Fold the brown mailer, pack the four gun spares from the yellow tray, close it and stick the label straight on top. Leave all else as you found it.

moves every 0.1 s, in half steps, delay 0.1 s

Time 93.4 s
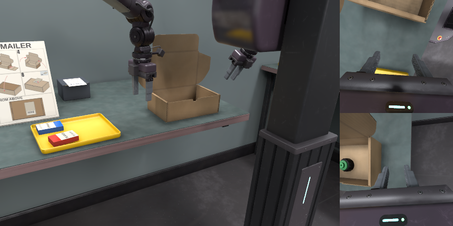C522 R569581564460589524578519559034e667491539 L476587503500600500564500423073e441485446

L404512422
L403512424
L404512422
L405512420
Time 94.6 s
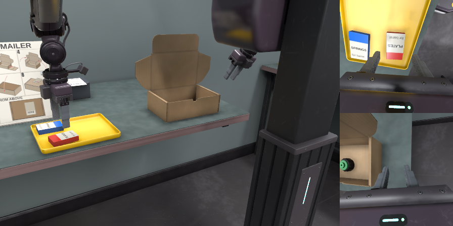C522 R568580564461589524578519559034e667491539 L421594458501600500564500423073e446485401

hold
hold
L503498499
L503498502
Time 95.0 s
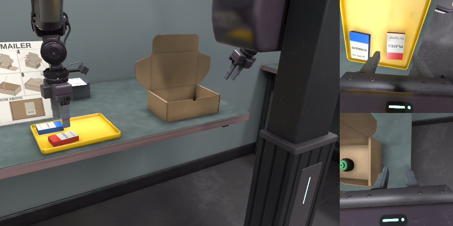C522 R568580564461589524578519559034e667491539 L421594459500600500564500423073e446485400

hold
hold
hold
L502538501500498500500
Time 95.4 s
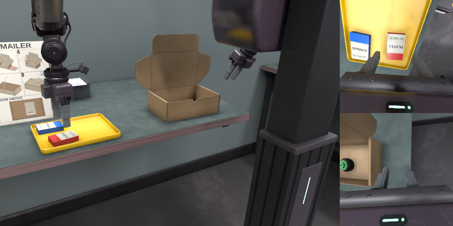C522 R568580564461589524578519559034e667491539 L421594459500600500564500423073e446485401

L499576502500496500500
L500576500
L502554501
L504528498
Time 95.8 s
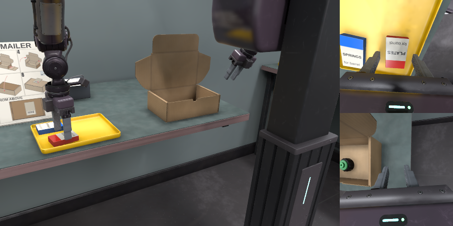C522 R568581564461589524578519559034e667491539 L421606460501600500565499424073e444488408

hold
hold
L501496498502500501460
L500498500500500500460
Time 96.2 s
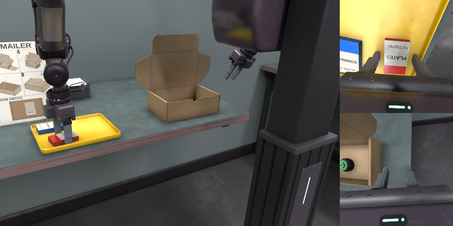C522 R569580564461589524578519559034e667491539 L421610459500600500565500424073e443489409

L502498501500500500460
hold
hold
hold
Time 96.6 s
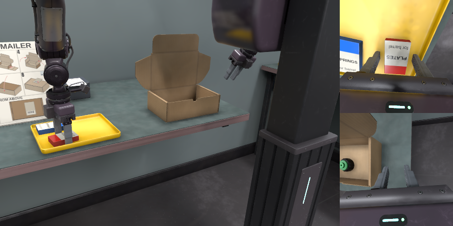C522 R568581564461589524578519559034e667491539 L421609460500600500565500424073e443489409

L501498498499500502460
L501500498499500502460
L501500498500500500490
L501500498500500500490
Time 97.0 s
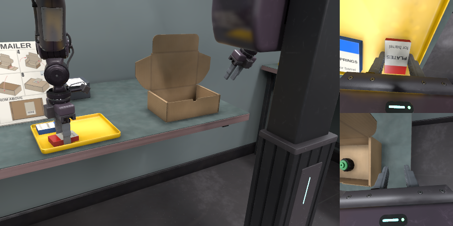C522 R569580564461589524578519559034e667491539 L421609459500600500565500424049e443489409

L501500498500500500490
hold
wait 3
L504454500
L512412507
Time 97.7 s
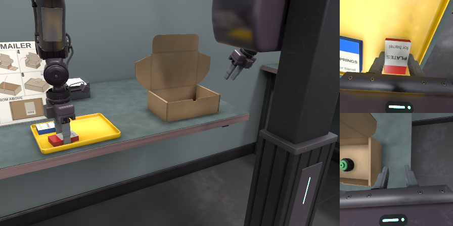C522 R569581564461589524578519559034e667491539 L421609459500600500565500424049e443489409

L543414530
L575442554
L592464571e483494541
L600476578
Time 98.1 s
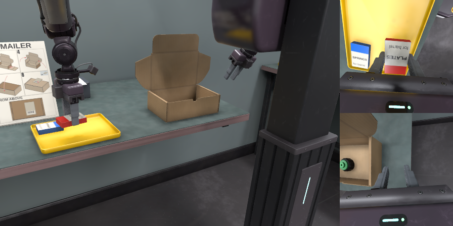C522 R569580564461589524578519559034e667491539 L430594466500600500566500425049e445486404

L601480576
L603482573
L600482574
L600482574e491500602
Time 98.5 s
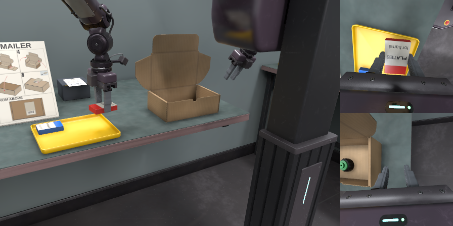C522 R568581564461589524578519559034e667491539 L452589483500600500566500424049e441486418

L602484575e497498610
L600484574500502500500e507502614
L600486574e518504618
L600486574500504500500
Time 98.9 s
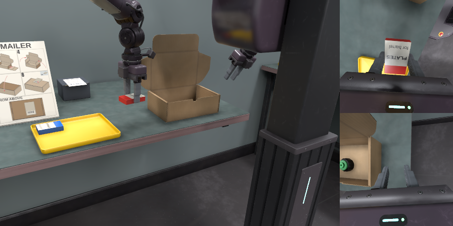C522 R569581564461589524578519559034e667491539 L474586499500600500565500424049e441486441

L600488574500506500500
L599490575501508498500
L600494574503510499500
L601496572503512499500e574492607
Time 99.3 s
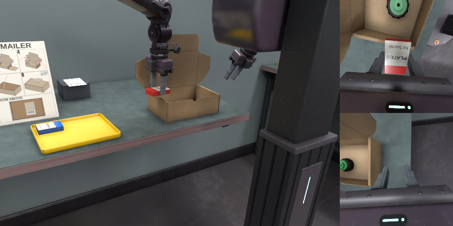C522 R569581564461589524578519559034e667491539 L496584517500600499562500421049e449488467

L600496574500512500500e586482605
L598496574500512500500e594494593
L600498574503510499500e596504578
L592498569503508499500e593508562
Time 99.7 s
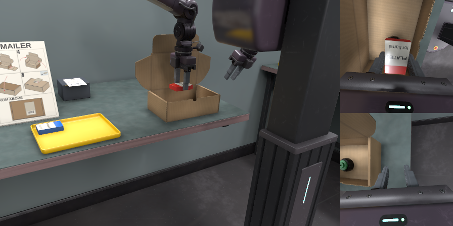C522 R569581564460589524578519559034e667491539 L518584533500600499555500416049e467487489

L555498540e560504536
L517496510501502498500
hold
L496498495
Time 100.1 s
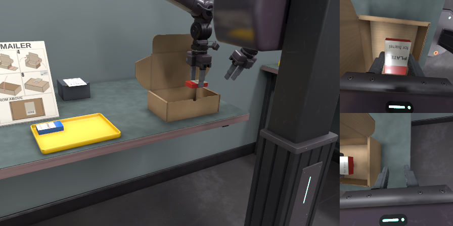C522 R569581564460589524578519559034e667491539 L531584543500600500551500414049e480487497

hold
hold
hold
L498500496
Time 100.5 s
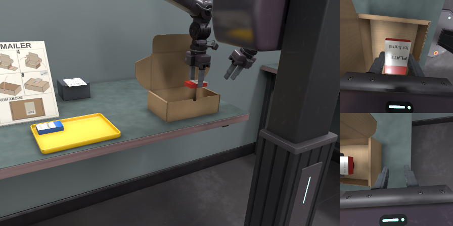C522 R569581564460589524578519559034e667491539 L531584543500600500551500414049e480487497

hold
hold
hold
hold
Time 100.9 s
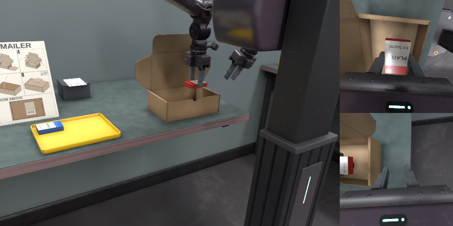C522 R569581564460589524578519559034e667491539 L531584543500600500551500414049e480487497

L499538497
L500578496
L500594496
L499588497
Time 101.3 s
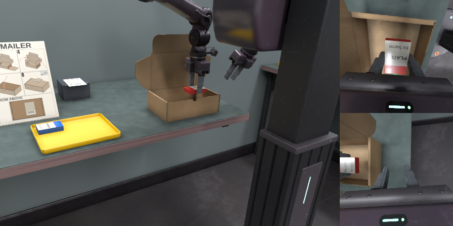C522 R569581564460589524578519559034e667491539 L531592543500600500551500414049e481492497

L499570497
L499548497502500501513
L499524497
hold
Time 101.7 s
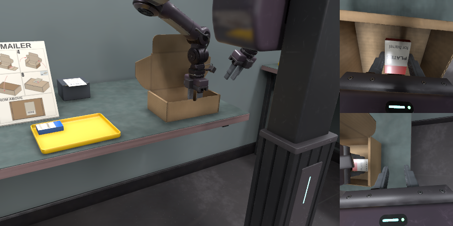C522 R569581564460589524578519559034e667491539 L531609543500600500551500414049e486502497

hold
hold
hold
hold
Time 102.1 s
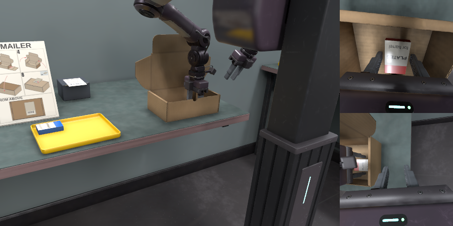C522 R569581564460589524578519559034e667491539 L531609543500600500551500414062e486502497

hold
hold
hold
L498498496
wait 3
L499454497e489472503
L500410496e477446503
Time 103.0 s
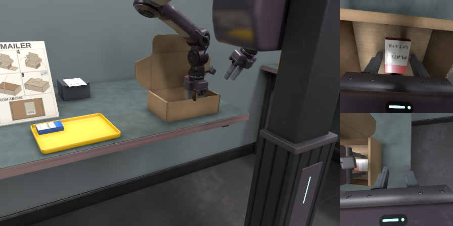C522 R569581564460589524578519559034e667491539 L531609543500600500551500414062e486502497

L498394496e473440498
L489402491e474446496
L457430470
L424462448
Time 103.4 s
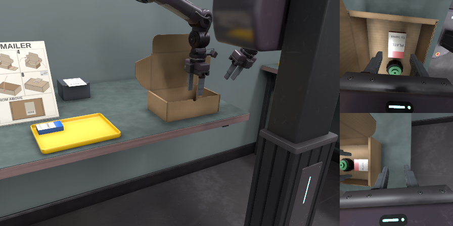C522 R569581564460589524578519559034e667491539 L530589542500600501551501414062e479490497

L404482438498498499500
L397494434
L398498432500498500500e427484426
L400498433
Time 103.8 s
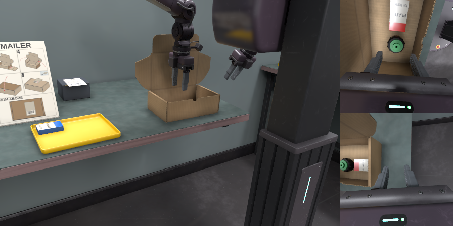C522 R568580564460589524578519559034e667492539 L511584530500600500552500415062e461486484

L402498434
L400500433
L397502439
L394504444e465488410
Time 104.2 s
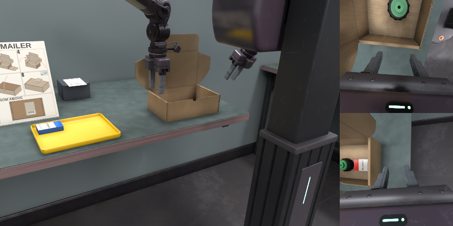C522 R569581564460589524578519559034e667491539 L489584516500600500552500415062e447483463

L393508445e474490415
L393510448e481496419
L392514450e487500427
L392514450e492500435
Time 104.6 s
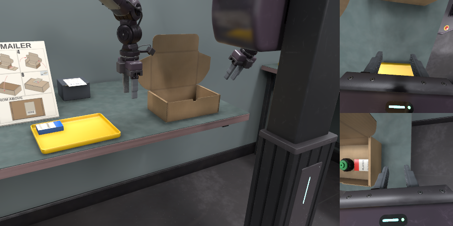C522 R569580564460589524578519559034e667491539 L465585505500600500552500415062e441481443

L392512450e498502445
L392512450e500504453
L392512450e500502461
L392512450
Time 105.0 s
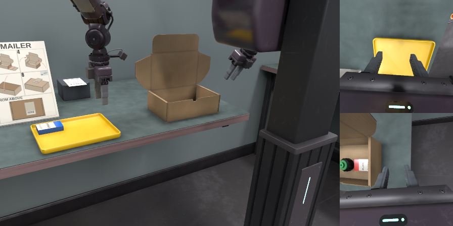C522 R569581564461589524578519559034e667491539 L441589494500600500552500415062e440482429

L394514451
L395514449
L394512451500498500500
L400512452
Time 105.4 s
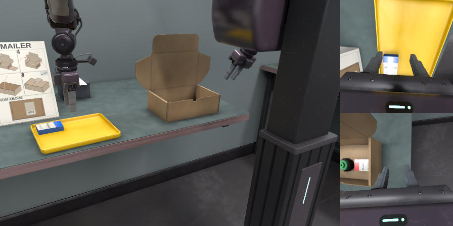C522 R569581564461589524578519559034e667491539 L417592483500600500552500415062e440483424

L440506471
L482500491
hold
hold
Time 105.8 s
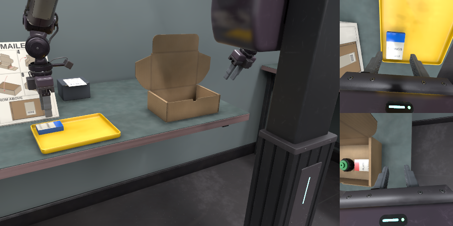C522 R568580564461589524578519559034e667491539 L403594477501600500553500415062e440484425

hold
hold
L504498500
hold
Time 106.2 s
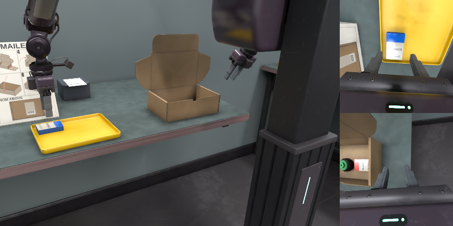C522 R569580564461589524578519559034e667491539 L403594477501600500553500415062e440484425

L504498500
hold
hold
hold
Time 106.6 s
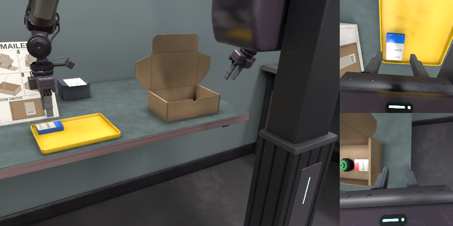C522 R569580564461589524578519559034e667491539 L404594477500600500553500415062e440484425

L501530498499498502500
L503562499499496502500
L503562499
L502544501
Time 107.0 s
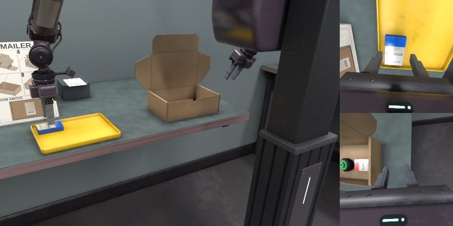C522 R569580564461589524578519559034e667491539 L404603477500600499554499416062e440487428

L503530499
L501520498
L501510498
hold
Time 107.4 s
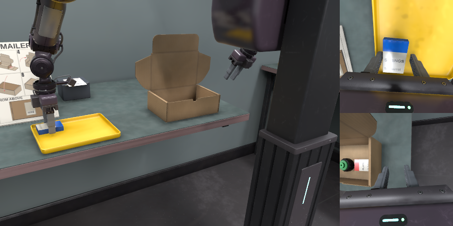C522 R568580564461589524578519559034e667491539 L403609477500600500555500416062e440491432

hold
L503498499500500500460
L503498499500500500460
L501498498500500500460
L501498498500500500460
